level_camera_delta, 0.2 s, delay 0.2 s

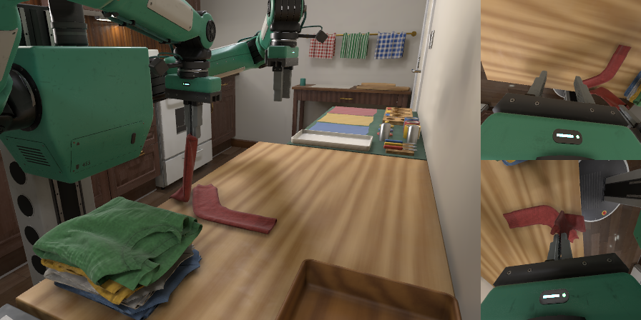R -103 171 704, -4 100 3, -90 -5 44, 3. L 108 113 875, -1 100 0, -43 -1 -90, 56. Base. Camera 352, 0 32 95, 100 1 0

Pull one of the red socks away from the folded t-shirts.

R494481510499500499497 L500500500 B500500500
